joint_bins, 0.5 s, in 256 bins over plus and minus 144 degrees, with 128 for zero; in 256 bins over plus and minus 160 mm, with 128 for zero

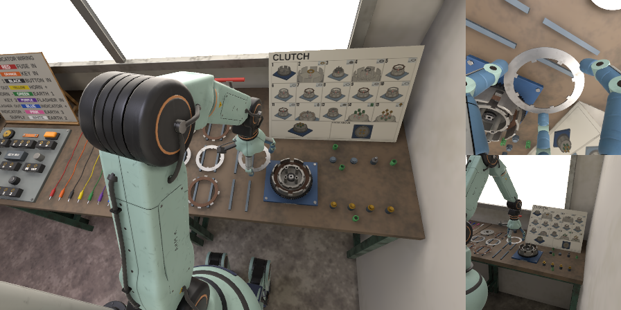R joints 12 20 117 4 34 -13, 398 -91 70, 1 0 -100, 100 -4 1, 102, tips 0 -58 147, 52 29 147, -52 30 147. Torso joints 236. Base. Camera 21 -212 810, 45 23 -87, 15 -97 -18

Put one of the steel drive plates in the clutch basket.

140 124 128 130 133 115 157 128 128 128 128 128 128 128 128 128 128 128 128 128
